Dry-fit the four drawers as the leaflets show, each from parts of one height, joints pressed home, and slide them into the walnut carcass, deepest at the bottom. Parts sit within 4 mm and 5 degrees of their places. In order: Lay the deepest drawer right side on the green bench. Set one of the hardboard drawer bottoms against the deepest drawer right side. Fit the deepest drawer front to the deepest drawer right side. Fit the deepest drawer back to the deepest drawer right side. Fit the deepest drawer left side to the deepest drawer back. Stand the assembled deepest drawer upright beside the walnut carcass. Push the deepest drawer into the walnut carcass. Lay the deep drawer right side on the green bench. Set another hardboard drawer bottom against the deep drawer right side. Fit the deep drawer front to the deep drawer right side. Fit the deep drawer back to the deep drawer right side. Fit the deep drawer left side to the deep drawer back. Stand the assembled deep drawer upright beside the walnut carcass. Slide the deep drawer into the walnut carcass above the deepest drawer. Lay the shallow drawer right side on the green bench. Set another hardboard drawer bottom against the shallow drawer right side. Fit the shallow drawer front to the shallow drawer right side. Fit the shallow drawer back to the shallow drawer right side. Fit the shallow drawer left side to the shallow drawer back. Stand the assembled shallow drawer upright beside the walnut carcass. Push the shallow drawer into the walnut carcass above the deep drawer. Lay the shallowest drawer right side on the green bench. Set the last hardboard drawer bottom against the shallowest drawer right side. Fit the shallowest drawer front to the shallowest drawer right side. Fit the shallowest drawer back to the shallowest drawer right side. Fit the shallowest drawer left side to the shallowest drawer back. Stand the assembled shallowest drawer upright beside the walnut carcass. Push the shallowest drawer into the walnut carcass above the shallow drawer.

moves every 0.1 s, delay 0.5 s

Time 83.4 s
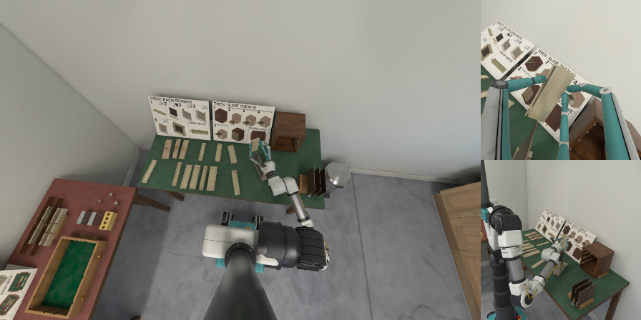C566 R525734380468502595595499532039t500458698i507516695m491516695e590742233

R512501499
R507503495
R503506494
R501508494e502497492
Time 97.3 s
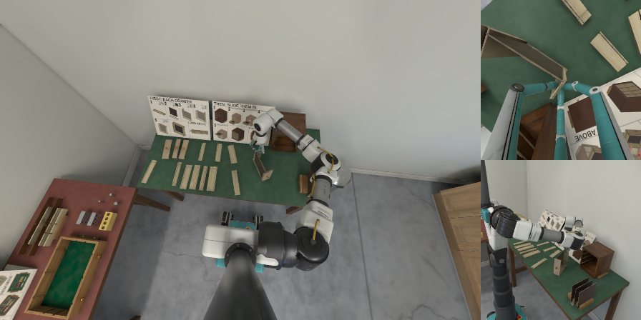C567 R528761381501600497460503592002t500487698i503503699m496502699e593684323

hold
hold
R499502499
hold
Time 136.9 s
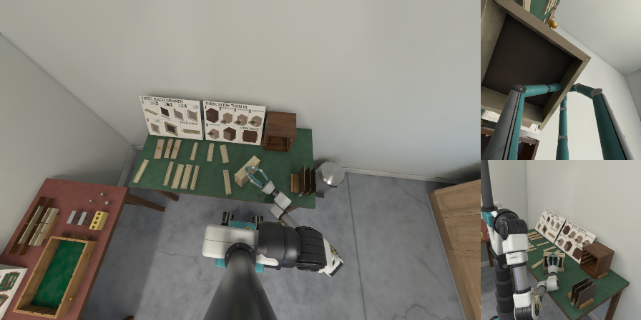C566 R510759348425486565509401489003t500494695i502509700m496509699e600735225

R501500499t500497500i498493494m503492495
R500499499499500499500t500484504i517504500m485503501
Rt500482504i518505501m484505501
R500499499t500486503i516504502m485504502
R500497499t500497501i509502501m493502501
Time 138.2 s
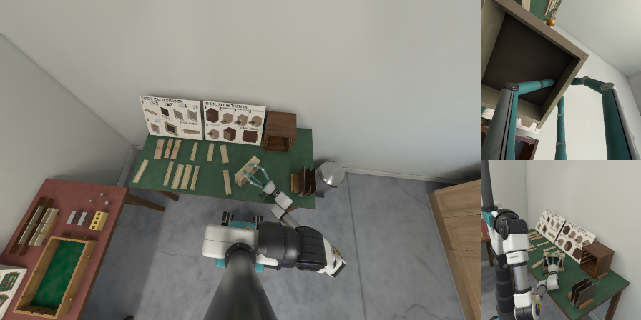C566 R510758347425487565508401490037t500475700i522512700m478513699e602734225

hold
R498499500
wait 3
R505499493501500501500
R512499487
R519500481501500501500
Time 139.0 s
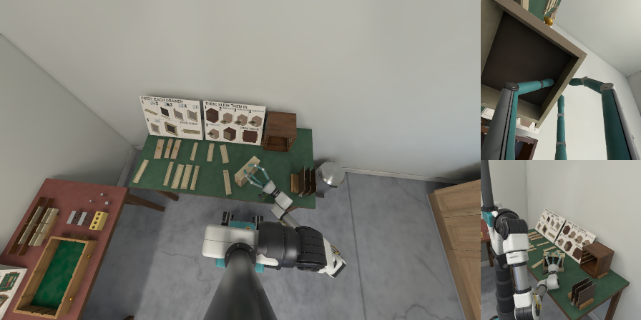C566 R510757347425487565508401490036t500475700i521512700m479512700e602734225

R521499479
R521499480
R518499482
R512499488
hold
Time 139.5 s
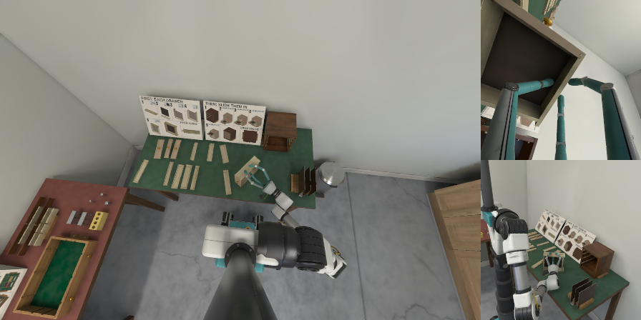C566 R513757345425486565509401489036t500475700i521512700m479512700e604732222

hold
hold
hold
R498499499502500499500
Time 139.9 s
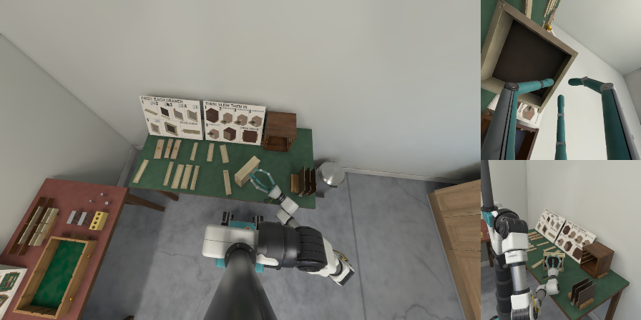C566 R520757339425486565509401489036t500475700i521512700m479512700e608728217

R494498497505501495500
R490497494511501490500e490504491
R485497490517501484500e483507485
R481498487523502478500e477509481
R478500485528503472500e472509476
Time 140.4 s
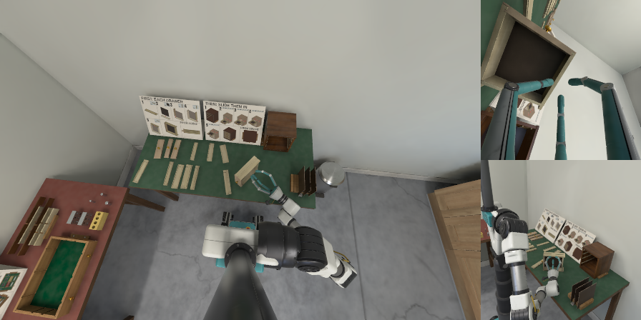C566 R520757338425486565509401488036t500475700i521512700m479512700e608728217

R478503483531504468500e468509473
R479508482533504464500e464508470
R482513482533504461500e462506468
R485518483531504459500e460504468
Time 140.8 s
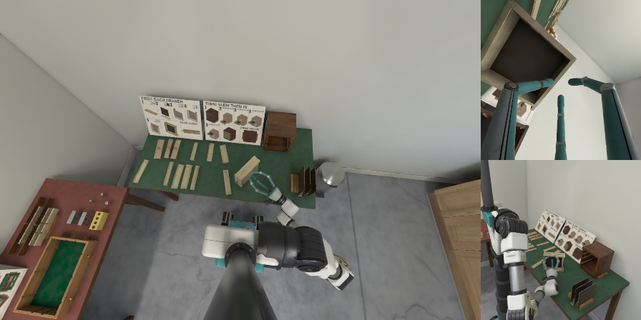C566 R516757335424487563493404472036t500475700i521512700m479512700e603730212

R489523484528503459500e461501469
R492525485524502461500e464499472
R496525486520501465500e469497476
R498522488516501471500e475496480
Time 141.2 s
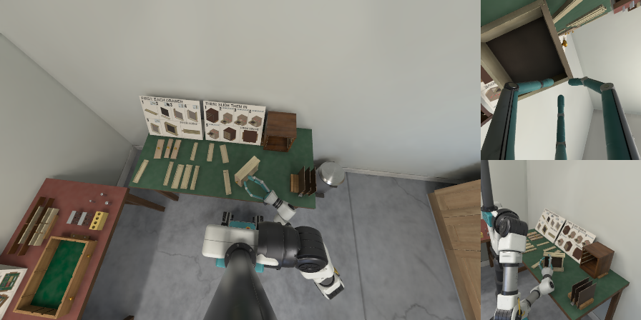C566 R509759329423494563457432441036t500475700i521512700m479512700e591733203

R500518491511500478500e481496485
R500512494507500486500e488497491
hold
hold
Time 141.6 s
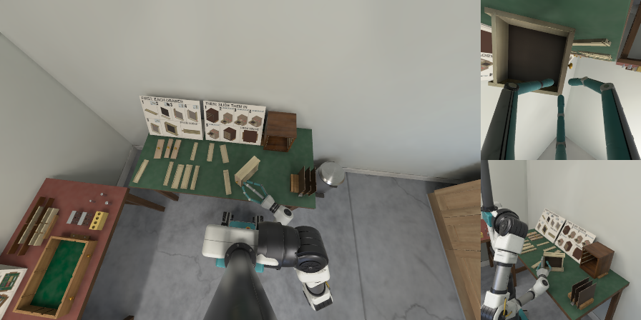C566 R507768324426510567433478429036t500475700i521512700m479512700e578733193

hold
hold
hold
hold
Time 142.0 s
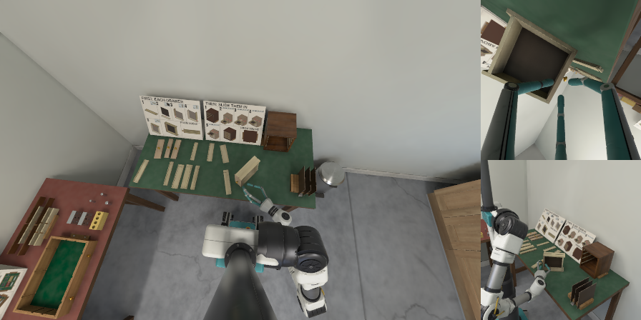C566 R508774322429517568431500428036t500475700i521512700m479512700e573732189

R499499501
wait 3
R493502507t500501500m501500500
R487504513t500506498i494496498m506496498
R483505517t500502500i498499500m501499500
R483505517t500504499i495497499m505497499
R484503515t500498501i502501501m498501501
R486503513
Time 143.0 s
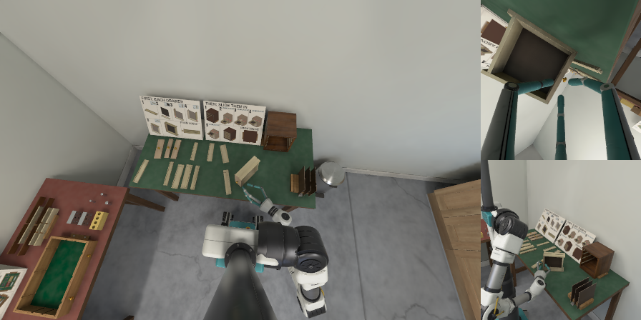C566 R508774322429517568431500428036t500475700i521512700m479512700e573732190

R487503512
R487502511
R488502511
R489502510
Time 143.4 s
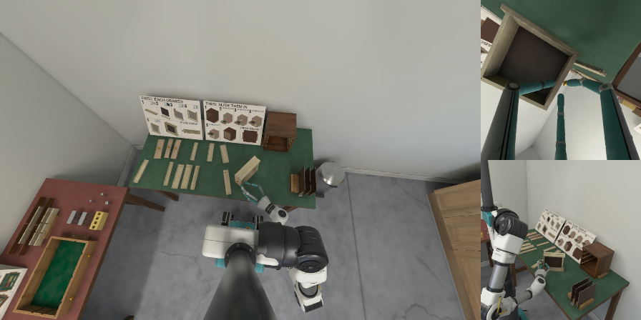C566 R503776327429517568431500428026t500480699i517510699m483509699e571737195

R492501507
hold
hold
hold
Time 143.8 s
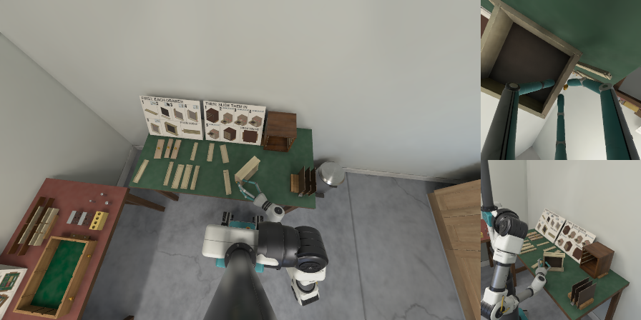C566 R498777331429517568431500428032t500478700i519511700m481511700e569739199

Rt500503500i497499500m503499500
Rt500505500i496498500m504498500
Rt500505500i496497500m504498500
Rt500505500i496497500m504497500
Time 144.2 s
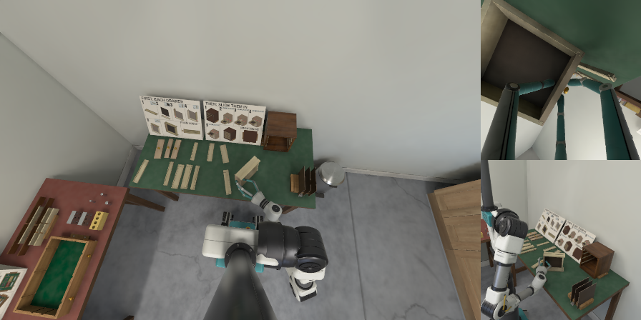C566 R496777333429517568431500428032t500478700i520511700m481511700e569740201

Rt500505500i496497500m504497500
Rt500501500i495498500m504497500
Ri499500500m505497500
Rm505497500
Rm506497499
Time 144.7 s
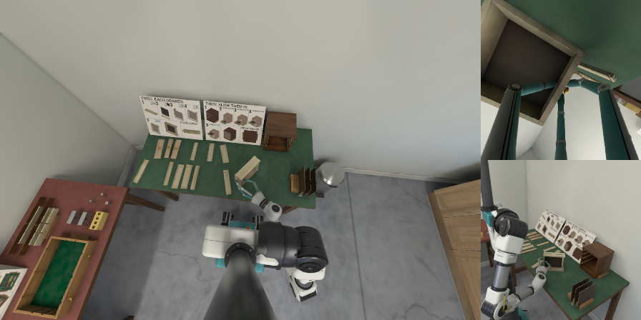C566 R496777333429517568431500428022t500483700i515509700m485509699e569740201

Rm506496499
Rm507496499
hold
Rm507495499
Rt500509497i489494496m513492494
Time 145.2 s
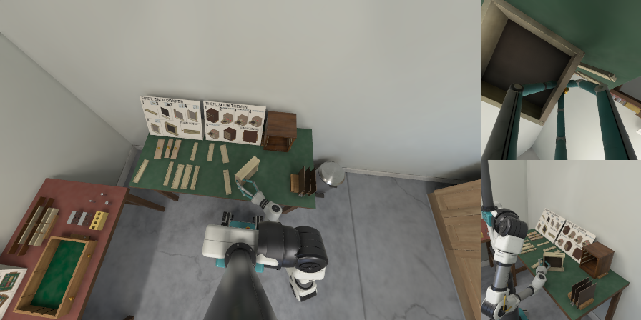C566 R496777333429517568431500428016t500484700i514507700m490506701e569740201

Rt500524490i470484486m531482483
Rt500537482i456476473m546473468
R499499501500499499500t500540480i457474472m548470466
R497497502496496496500t500538482m546470467
R495494504493492491500i459473473m545469467
R494492506490489488500i459472473e587490557
R495491507489488486500e578488565
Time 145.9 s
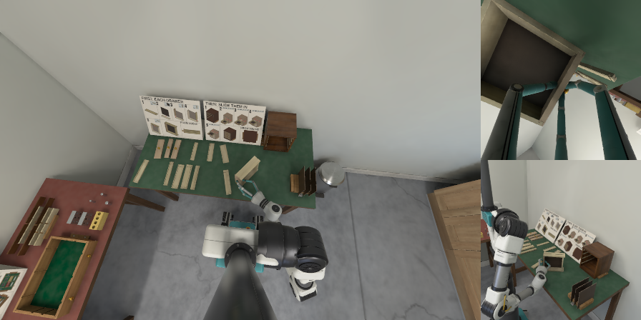C566 R496777333429517568431500428008t500487698i508506698m495505700e569740201

R493491506488487484500e553492562
R491493506488486481500
R489495507487486479500
R488495507487486477500i460471473m545468467e502505565
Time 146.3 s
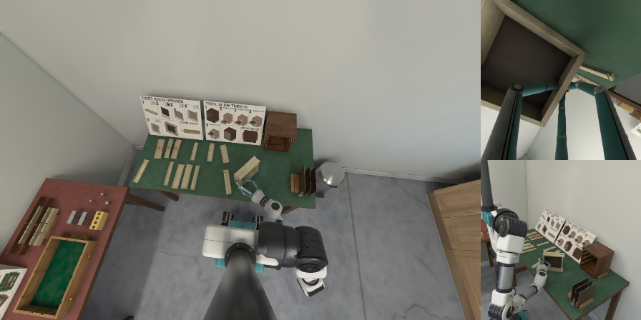C566 R495776334426527562436500423007t500488697i507506698m495506699e586739211

R487496506488486476500e497504571
R486498504489486475500e491503574
R485500503490486474500e482502574
R484501501490487474500
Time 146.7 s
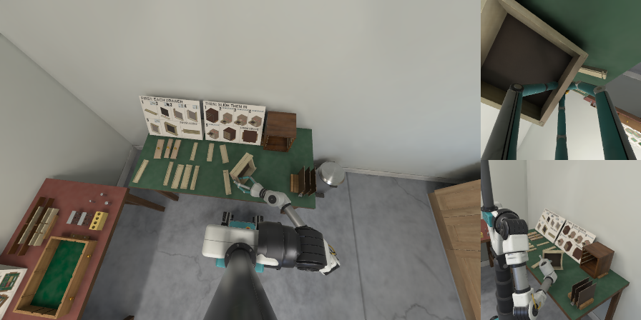C566 R491776335425549545449500414007t500488697i507506698m495505699e598738231

R483503500491488473500i462471474m545468467
R482502499492488473500
R481500498494489473500
R480498497495490473500e458485567
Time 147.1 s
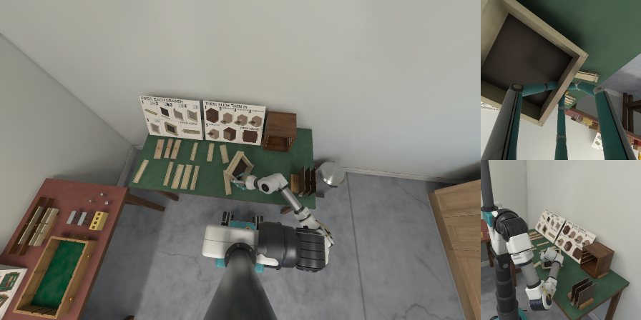C566 R487777335437573525463500407007t500488698i506506697m494505699e594740254

R480496497495492472500e459474572
R481494497496493471500e458465575
R483492498496494471500e454459571
R484490498497495472500i463470474m545467466e450456564
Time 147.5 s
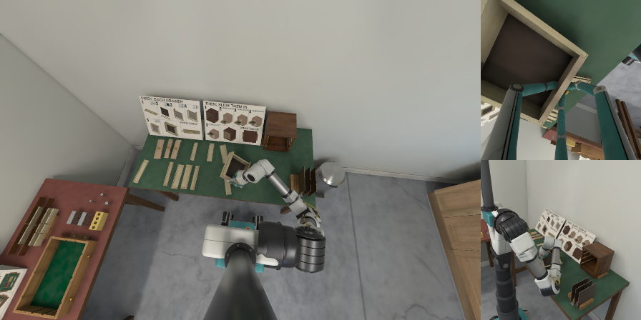C566 R484780334460591509477500403007t500487698i507506698m494505700e582739277

R486488498497497475500e451456553
R489488499498498478500e457460542
R493490499499499485500e469470528
R496493499500500491500
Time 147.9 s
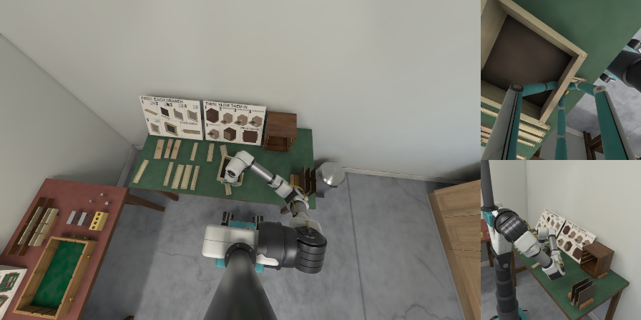C567 R480779332491600502486500401007t500487698i507506698m495505700e567729301

Rt499538482i463471475m543466467
hold
hold
hold
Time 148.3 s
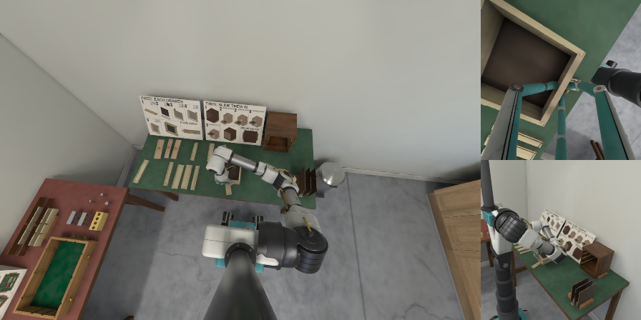C567 R478776331518598499489500401007t500487698i507505697m495505699e553716316

hold
hold
R499499499
Rt499538482i464472476m542465467
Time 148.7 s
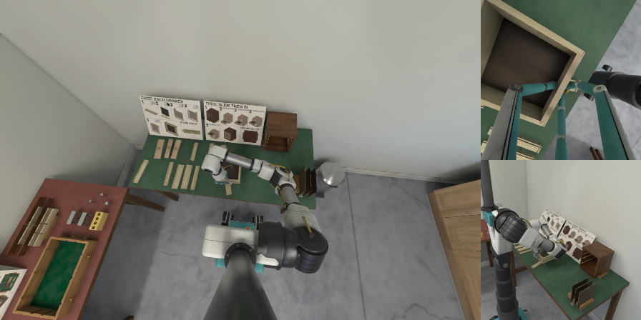C567 R478775331521598498489501401007t500487698i508505698m495505699e551714318

R499499498
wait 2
R499499499
hold
R501499500
R512500502t499538482i465472477e516491506
R527502504501501501500e532482511
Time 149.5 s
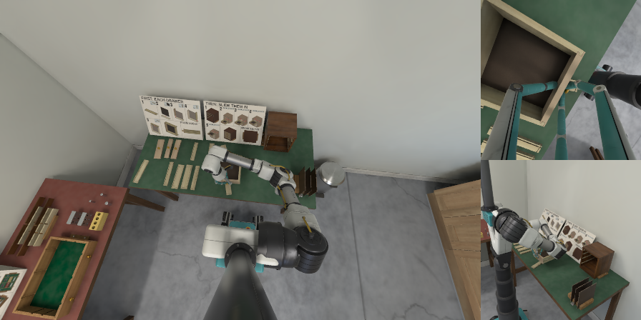C567 R478775331521598498489501401007t500487698i508504698m495505699e551714318

R543503507e550471515
R555504508500502502500t499539482i465473477m541464467e560464515
R561504509e564465509
R563505509499503501500e564474499
R563505509499503501500
R563505509499503501500
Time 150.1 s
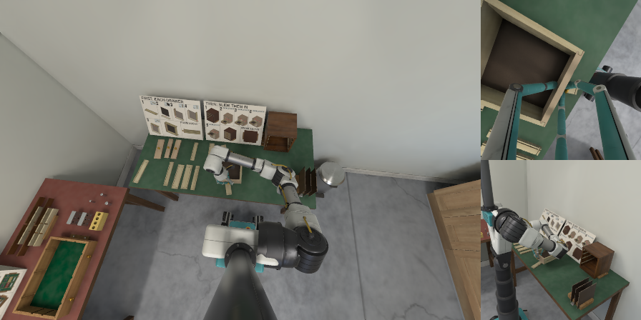C567 R484776332520598499488501401007t500486698i508504698m496504699e560710321

R563505509500502501500t499539482i466473478m540463467
R563505510500502501500
R563505509500502501500
R562505510500503501500
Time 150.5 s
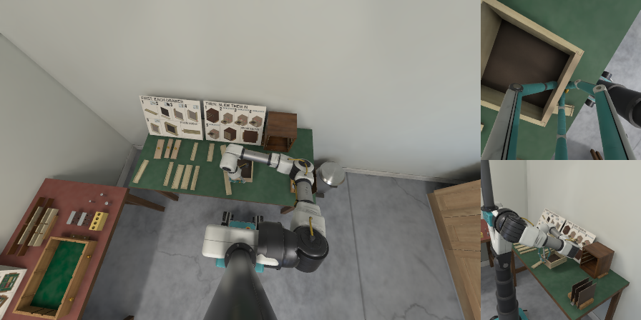C567 R504778335518598498486500401007t500486698i508504698m496504699e581700321

R562506509
R561505510500502500500
R556505512500502501500t499539482i467474479m539462467
R547503515
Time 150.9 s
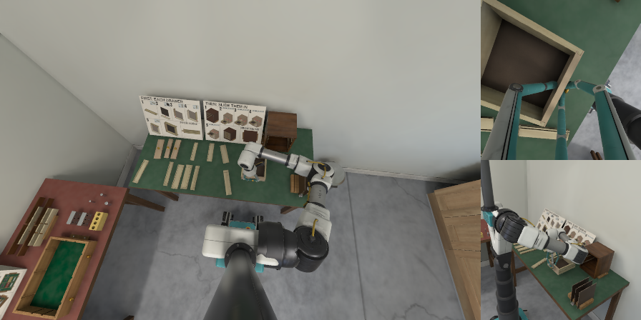C567 R525781339517599496483499401007t500486698i508504698m496504699e599697313

R532501518
R518500519
R507498514
R501498507
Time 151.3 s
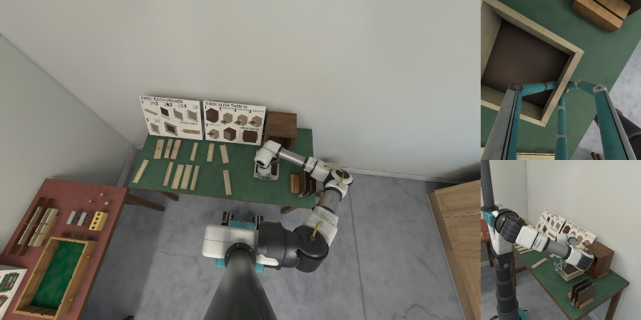C567 R546783342515599495481498402007t500486698i508504698m496504699e613693304

hold
R499498500
Ri468475480m538461467
hold
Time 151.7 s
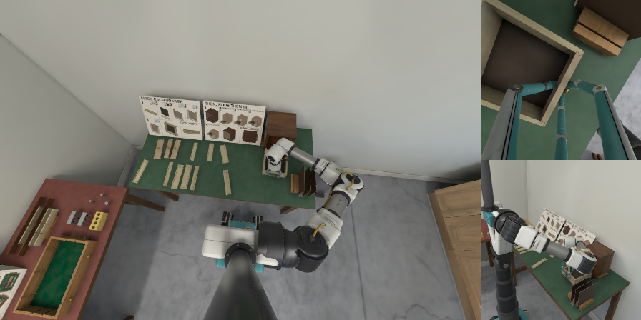C567 R556784348514599494480497402007t500486698i508504698m496504699e615691302

hold
hold
R499497499
hold
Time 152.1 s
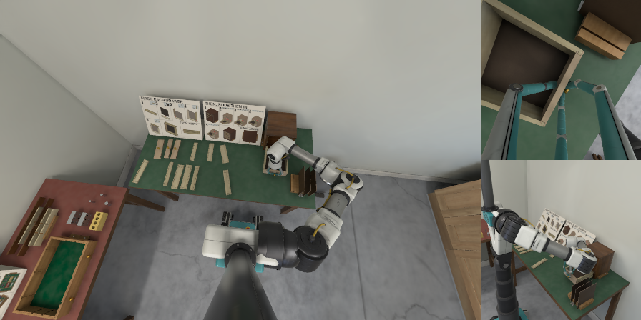C567 R557784350514599494480497402007t500486698i508504698m496504699e615691302

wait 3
R498498500501501499500t499539481i469474480
R497498502501502499500
R497498503
R498498505
R499498505
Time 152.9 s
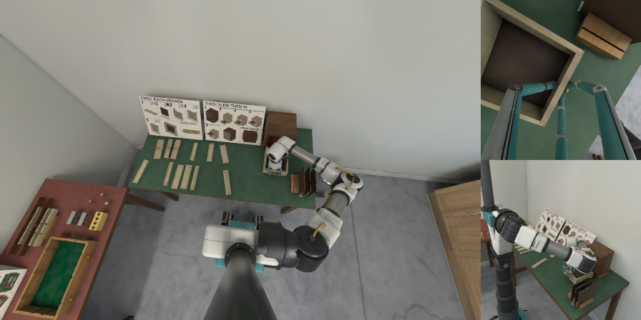C567 R557784350514599495480498402007t500486698i508504698m496504699e616691302

R499498505
R499498504
R498498504
R497498503
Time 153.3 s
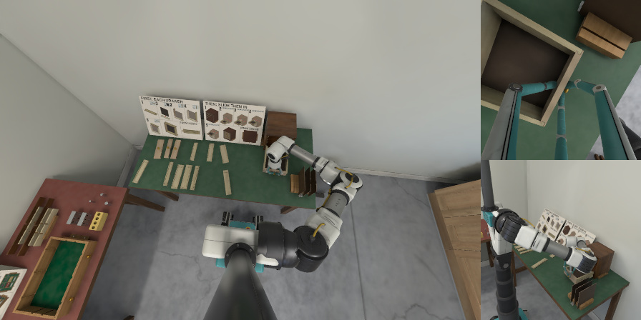C567 R556784351515599495478498402007t500485698i508503698m496503699e615691303

R496498503
R497498502
R499498502501499499500
R501498501500498499500
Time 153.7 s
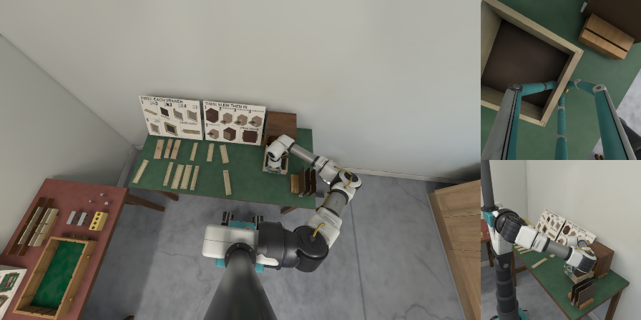C567 R556784352515599495478498402007t500485698i508503698m496503699e614691303

R502498501500497500500
R502498502501497500500
R502498503501497500500t499540481i470474481m537462468
R502497504501497500500
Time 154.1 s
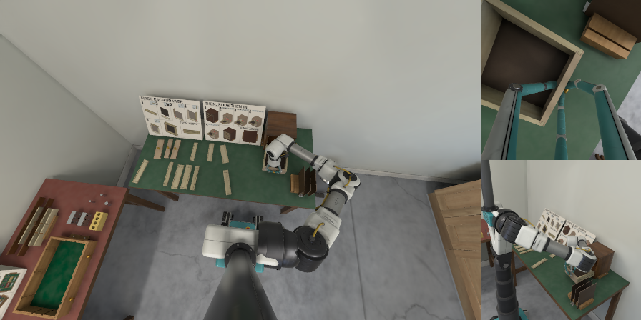C567 R556784354515599495478498402007t500485698i508503698m496503699e613691304

R502497505
R502498506
R502498506
R502498506
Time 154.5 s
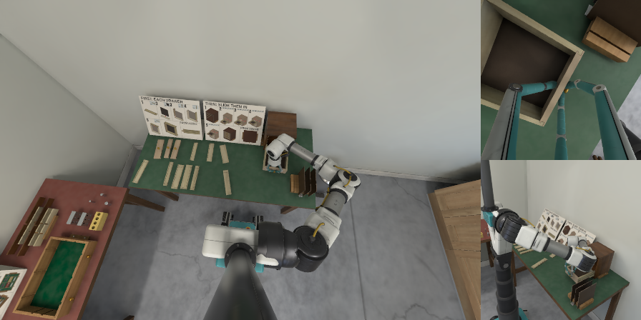C567 R557784354515599495481498402007t500485698i508503698m496503699e613691304

R502498505
R502498505
R502498505
R501498505
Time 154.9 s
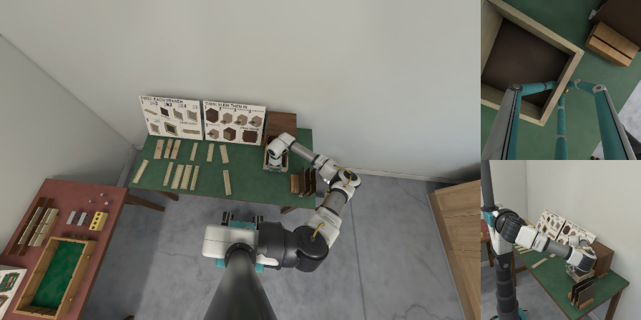C567 R558784357515599495483498402007t500485698i508503698m496503699e613691305

hold
hold
R499498499
hold
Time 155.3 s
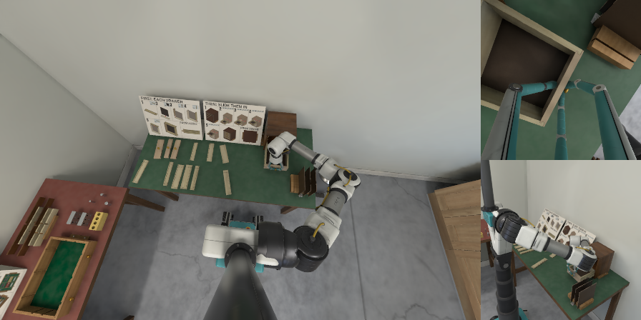C567 R559784359515599495483498401007t500485698i508503698m496503699e613690305

hold
R501498508501499499500
R502498517
R503498526
R502498529t499540481i471474481
R502498528
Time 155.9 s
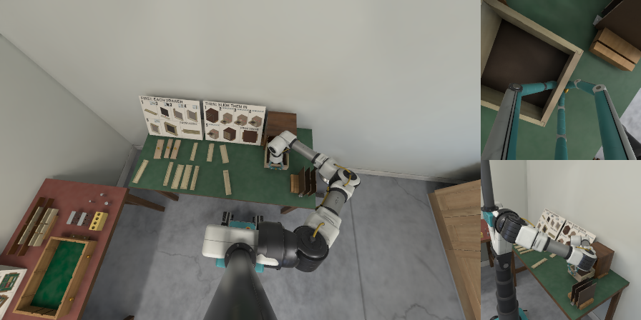C567 R559784360515599495483498401007t500485698i508503698m496503699e613690305

R501497524
R501498516
hold
R500498501
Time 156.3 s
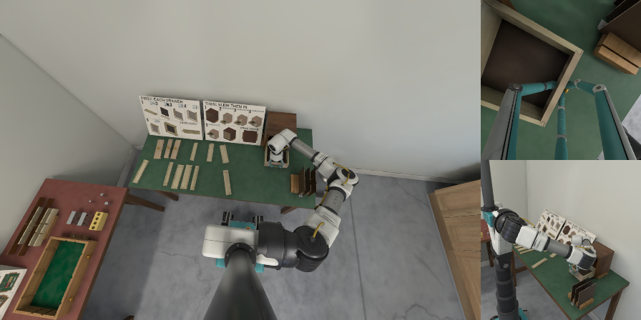C567 R560784366516599495484498401007t500485698i508503698m496503699e609690308

hold
hold
hold
R499499499500500500500t499531487i477481487m532476479
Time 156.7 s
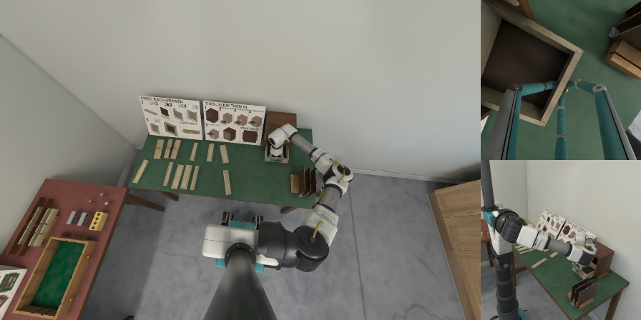C567 R561784373516599495484498401007t500485698i509503698m496503699e606690311

Rt500511496i492493496m510489494
Rt500499500i501500500m499500500
Rt500498500i501500500m499500500
Rt500498500i501501500m499500500
R499498499t500498500i502501500m498501500
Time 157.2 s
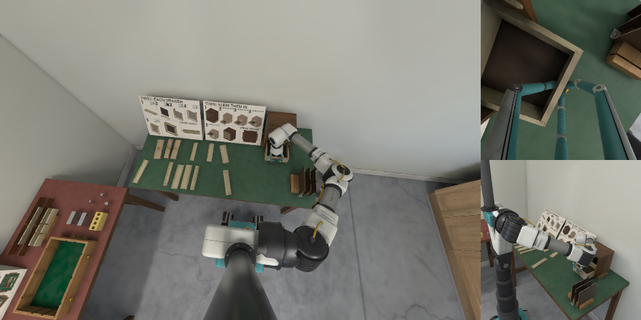C567 R561784373516599496484498401007t500485698i509503698m496503699e606690311

Rt500496500i506504500m494503499
Rt500495500i508506501m487506499
Rt500497501i509506502m485507500
Rt500500501m488506500
Rt500503501i501501501m497502501
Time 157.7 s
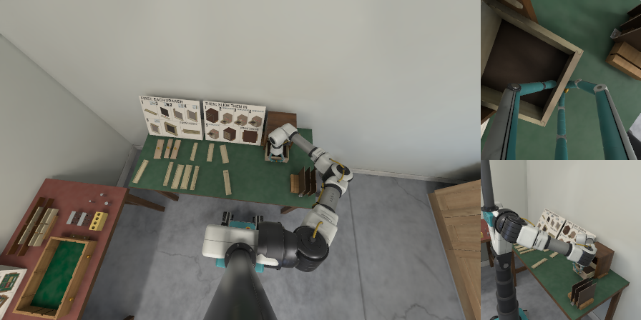C567 R561784373516599495484498401012t500482698i510504698m494505700e606690311

Ri498500500m503499500
Rt500501500m504498500
Rm503498500
hold
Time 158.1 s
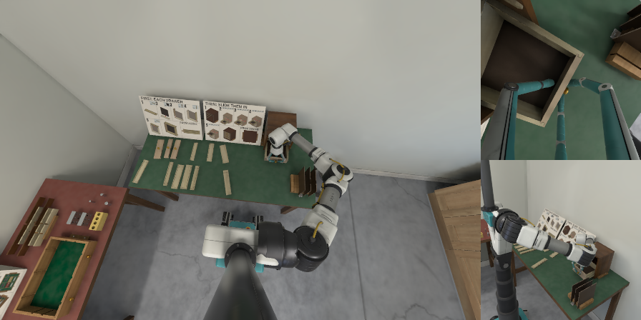C567 R561784374516599496484498401033t500477699i519511699m479512699e606690311

hold
R499497499
R499489499
R499479499
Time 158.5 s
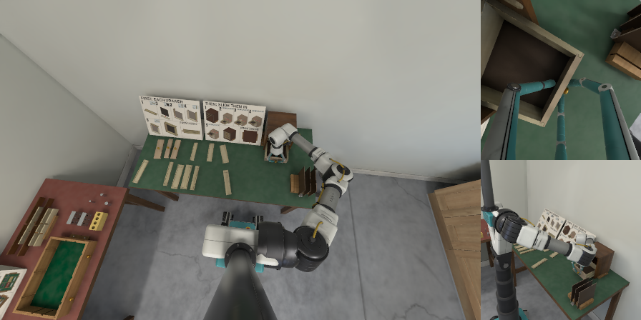C567 R561784374516599496484498401028t500480699i518511699m482510699e606690311

R498470499501498499500
R497468497502495499500
R493476493506485496500
R490487487510474494500
R487495483514465492500e519489487
R486499481516461492500e521490484
